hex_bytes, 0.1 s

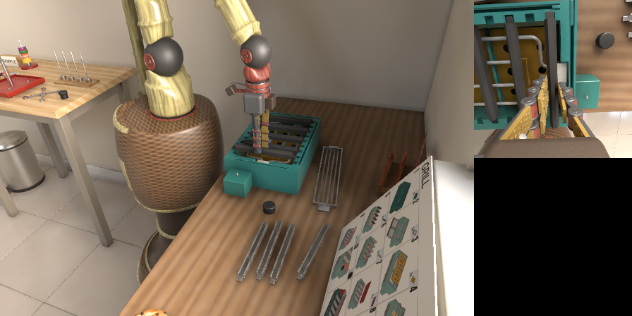R 33 546 885, 0 100 1, -38 1 -92, 15. Base. Camera 1458, -3 55 83, 100 6 0

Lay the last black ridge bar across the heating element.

8008008007FB8037F7EF9800800800
